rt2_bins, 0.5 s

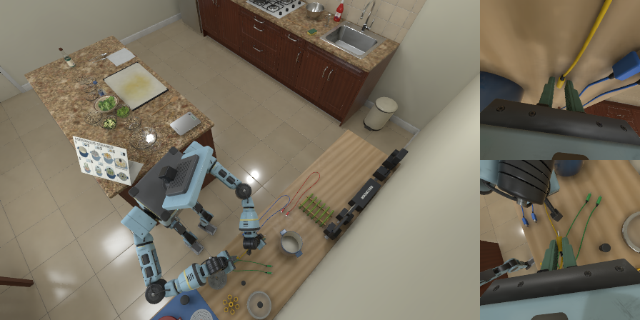R 526 -84 149, 27 52 -81, 89 -45 1, 11. L 586 138 16, 15 52 -84, -97 26 -1, 21. Base. Camera 695 -244 1643, -30 42 -85, 83 55 -2

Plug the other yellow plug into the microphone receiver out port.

0 128 127 134 128 128 117 255 128 128 136 128 128 128 255 128 128 128
